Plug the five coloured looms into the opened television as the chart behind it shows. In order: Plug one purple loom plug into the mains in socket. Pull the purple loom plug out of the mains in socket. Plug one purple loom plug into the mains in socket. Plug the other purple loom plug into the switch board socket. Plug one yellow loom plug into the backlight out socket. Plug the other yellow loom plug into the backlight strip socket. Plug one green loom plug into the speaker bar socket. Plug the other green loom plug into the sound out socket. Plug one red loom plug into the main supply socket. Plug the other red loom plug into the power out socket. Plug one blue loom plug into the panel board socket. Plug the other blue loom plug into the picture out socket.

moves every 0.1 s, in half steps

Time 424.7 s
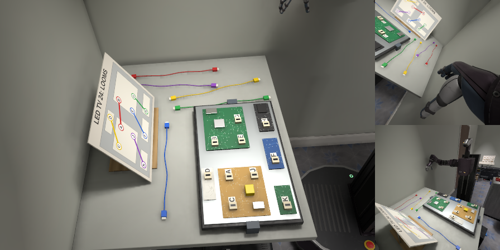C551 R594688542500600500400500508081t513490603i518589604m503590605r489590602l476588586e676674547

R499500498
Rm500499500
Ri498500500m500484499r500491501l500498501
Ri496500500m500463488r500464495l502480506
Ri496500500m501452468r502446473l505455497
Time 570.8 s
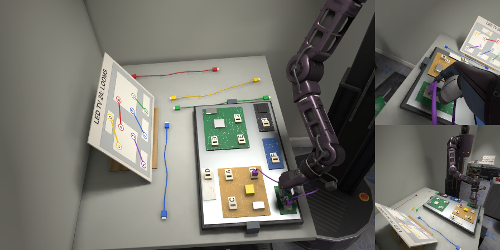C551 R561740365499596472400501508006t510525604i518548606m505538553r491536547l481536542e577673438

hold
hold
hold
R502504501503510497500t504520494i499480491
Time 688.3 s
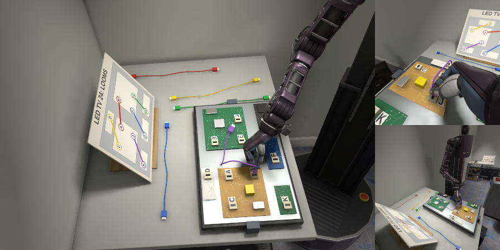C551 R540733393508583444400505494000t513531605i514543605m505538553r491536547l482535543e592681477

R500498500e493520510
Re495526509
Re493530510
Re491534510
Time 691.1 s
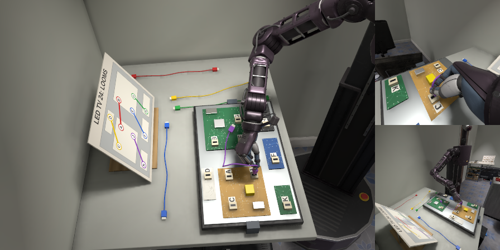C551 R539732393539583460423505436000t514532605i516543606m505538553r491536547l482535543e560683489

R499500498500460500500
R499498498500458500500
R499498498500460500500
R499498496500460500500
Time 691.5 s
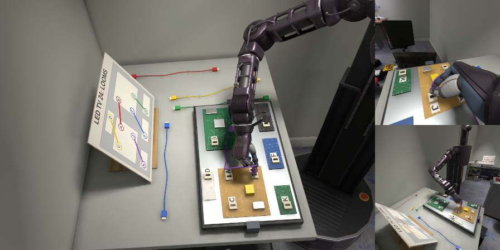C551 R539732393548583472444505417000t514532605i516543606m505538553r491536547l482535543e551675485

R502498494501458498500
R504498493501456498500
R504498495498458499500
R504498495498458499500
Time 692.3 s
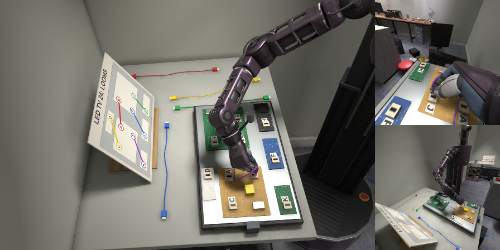C551 R539732392556583504499505400000t514532605i516543606m505538553r491536547l482535543e548677468

R503498497500466500500
R503498497502472501500
R502498499502480501500e490488470
R502500499500488500500
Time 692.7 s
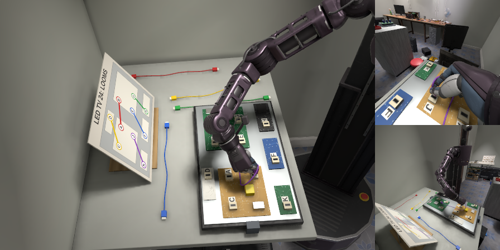C551 R539732392555582514517506402000t514532605i516543606m505538553r491536547l482535543e547677459

hold
hold
R502498499
hold
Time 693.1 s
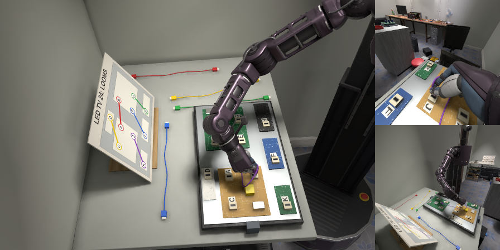C551 R539732392555582515518505402000t514532605i516543606m505538553r491536547l482535543e547676458

hold
hold
hold
hold
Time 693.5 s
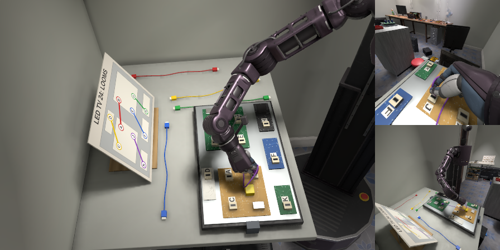C551 R539732392555582514518505402000t514532605i516543606m505538553r491536547l482535543e547676458

hold
hold
hold
hold
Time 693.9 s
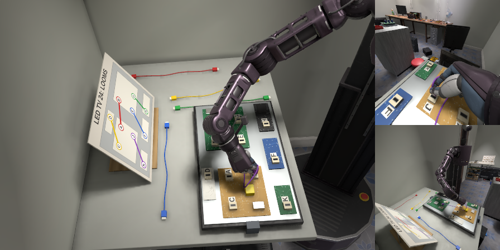C551 R539732392555582514518505402000t514532605i516543606m505538553r491536547l482535543e547676458

hold
hold
R504500499502494501500
R504500499506488500500e494488477
R506504495511480499500
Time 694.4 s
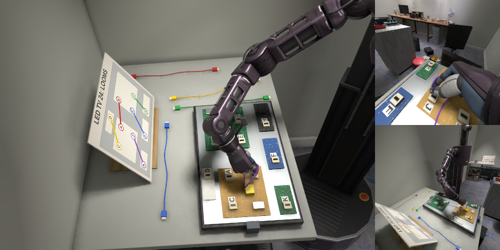C551 R539732392554582518522507403000t514532605i516543606m505538553r491536547l482535543e547675456

R506506493513474500500e492474435
R508508494513472500500e490464428
R503506497513474500500e495460427
R501506498508484500500
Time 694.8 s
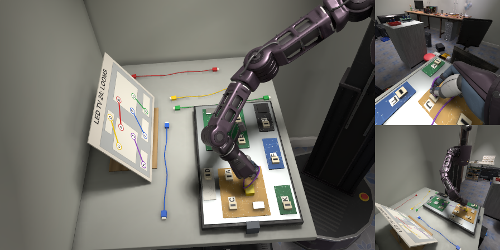C551 R540734391550579535540515409000t514532605i516543606m505538553r491536547l482535543e545669442

Re500486473
R503502503502498501500
hold
hold
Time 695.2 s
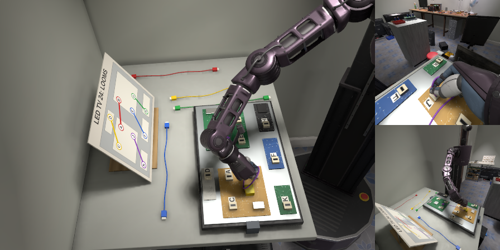C551 R540734391549579538542517411000t514532605i516543606m505538553r491536547l482535543e546667438

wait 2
R502500501
R502502501
R502504499
R504504499
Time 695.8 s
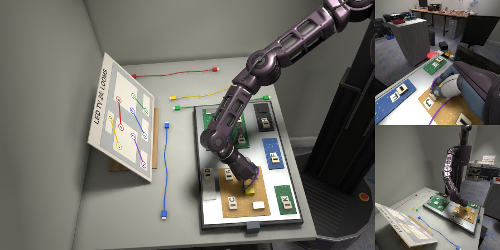C551 R539735391549579538542517411000t514532605i516543606m505538553r491536547l482535543e546668437

hold
R504502501
hold
R502502501
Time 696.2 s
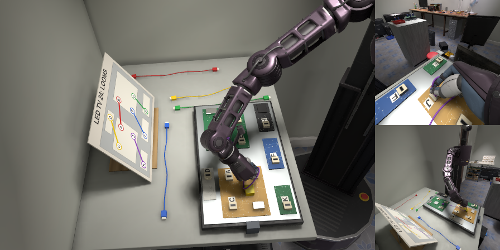C551 R540735391549579538542517411000t514532605i516543606m505538553r491536547l482535543e546668437

hold
hold
hold
R502502501496500505500t500515495i501486494
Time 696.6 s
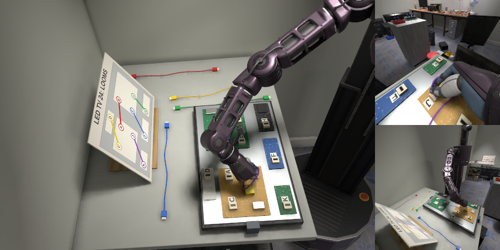C551 R540735391549579538542517411000t514532605i516543606m505538553r491536547l482535543e547668437

R501500502492500512500i501485494
R503500505485500521500
R505500506479500527500t501511496i502490496l500500501
R505502506476500530500t501512496i502489496m500499501r500500501e477480577
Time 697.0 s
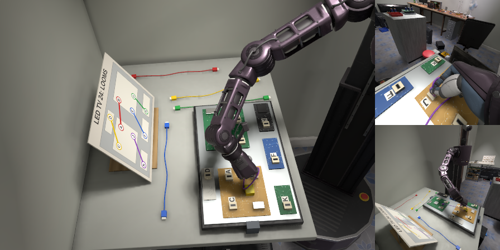C551 R540735391538587530540514410000t513532605i514543605m505538553r491536547l482535543e542666449

R505502504476500532500t501514495i502488495
R505502504476500532500t501515495i502487495m500500501
R505504504476500530500t501516494i502486494
R505504504482500524500i503485494m500501499r500500499
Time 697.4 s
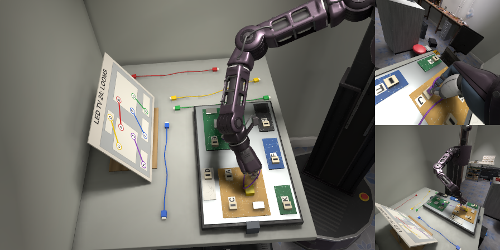C551 R539735391518597514538507408000t514532605i516543606m505537554r491536548l481535544e539662461

R504504501487500515500l501500499
R504504501493500508500r500501499
hold
R502504501
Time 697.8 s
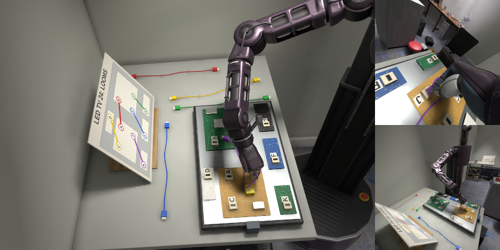C551 R540735392510599509538504407000t513533605i514543605m505538553r491536547l482535543e539661465

hold
hold
R502506501t502516494i503485493
R502508501
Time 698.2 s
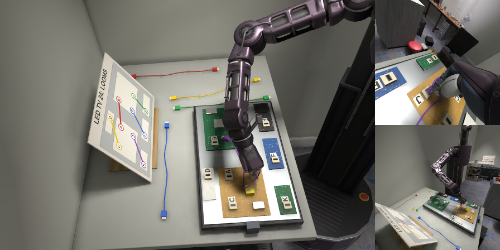C551 R540735391510599508538504407000t513533605i514543605m505538553r491536547l482535543e539661465

R502510501
R502512501
R499514502
hold
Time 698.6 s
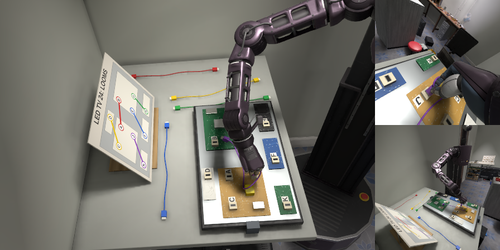C551 R540735391511599508538503407000t513534605i514543605m505538553r491536547l482535543e539661465

hold
hold
hold
hold
hold
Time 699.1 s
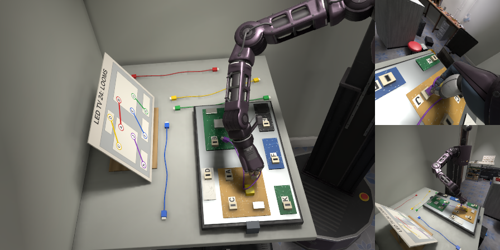C551 R540736391511599508538503407000t513534605i514543605m505538553r491536547l482535543e539661464

R501510504i503484494
R501506504i503485494
R501502504t502515495
R501498502
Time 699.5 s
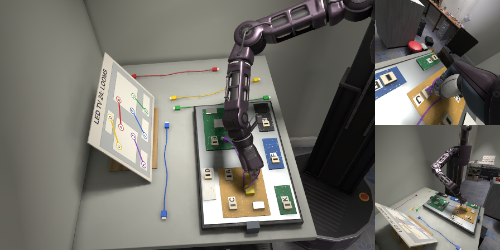C551 R539735392511599508538504407000t512533605i514542605m505538553r491536547l482535543e539661465

R504498501
R504498499
hold
hold
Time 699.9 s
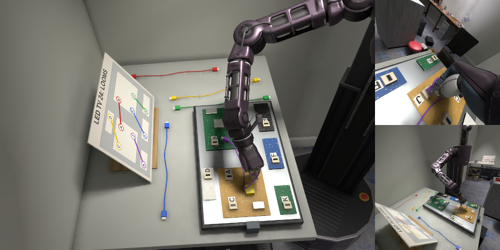C551 R540735392510599509538504408000t512533605i514542605m505538553r491536547l482535543e539661465

R502500501
hold
hold
hold
R502498499
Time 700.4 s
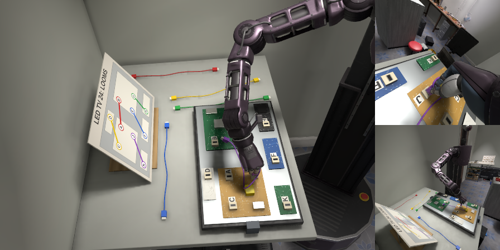C551 R540735392510599509538504408000t512533605i514542605m505538553r491536547l482535543e539661465

R502496499
R502496501
R504498501
R504500501
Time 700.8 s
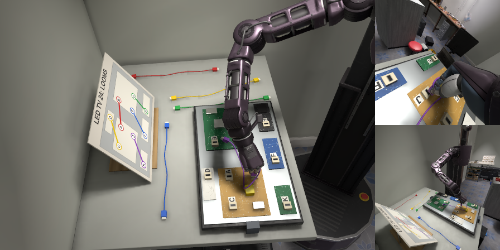C551 R540734392510599509538504408000t512533605i514543605m505538553r491536547l482535543e539660466

R502502501
R502504501
hold
R502506499
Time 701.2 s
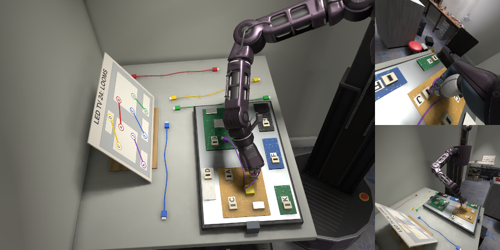C551 R540735392510599509538504407000t512533605i514542605m505538553r491536547l482535543e539660466

hold
hold
hold
R504506501
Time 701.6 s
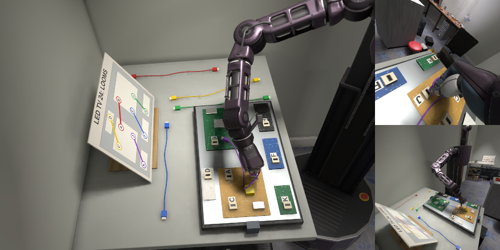C551 R540735392510599508538504407000t512533605i514542605m505538553r491536547l482535543e539661465

hold
hold
hold
R502502501
